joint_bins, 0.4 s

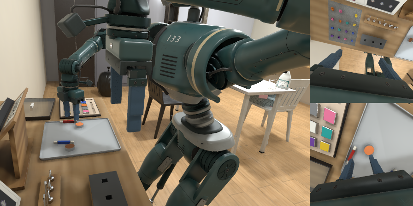R joints 88 58 -108 113 -99 72 20, 402 -252 52, -1 0 -100, -60 80 1, 45. L joints -20 112 42 122 118 -95 45, 333 316 309, 0 0 -100, 0 -100 0, 110. Torso joints 371. Base. Camera 428 661 455, -38 -86 -34, -92 37 9

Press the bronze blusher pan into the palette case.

120 71 136 116 126 131 168 105 127 127 127 130 126 130 129 255 132 128 128 128
